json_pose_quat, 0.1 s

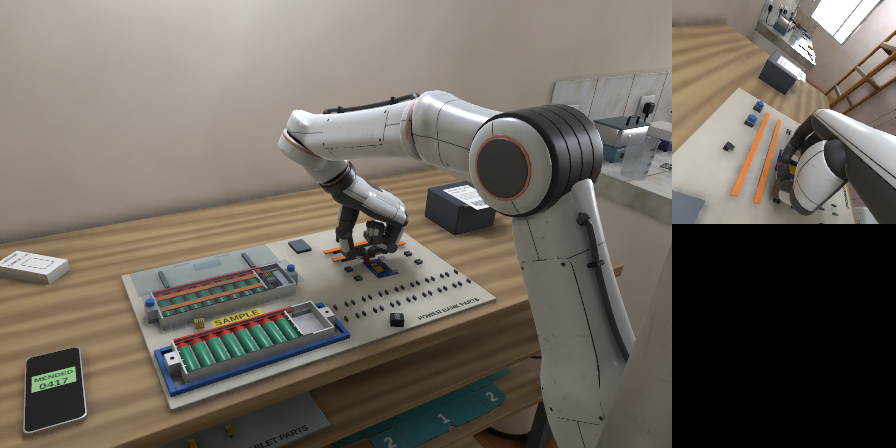R 634 88 840, 0 0 -100, 12 -99 0, 0, tips 24 54 155, 26 78 157, 10 64 90, -14 60 80, -31 60 72. Base. Camera -213 385 1360, 86 -23 -45, -24 -97 4
{"arm": {"position": [0.634, 0.088, 0.840], "rotation": [0.000, -0.998, -0.062, 0.000], "gripper": 0.000, "thumb": [0.024, 0.054, 0.155], "index": [0.026, 0.078, 0.157], "middle": [0.010, 0.064, 0.090], "ring": [-0.014, 0.060, 0.080], "little": [-0.031, 0.060, 0.072]}, "base": [0.000, 0.000, 0.000]}

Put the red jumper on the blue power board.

{"arm": {"position": [0.634, 0.088, 0.839], "rotation": [0.001, -0.998, -0.062, 0.000], "thumb": [0.024, 0.053, 0.155], "index": [0.026, 0.079, 0.157], "ring": [-0.014, 0.059, 0.080]}}
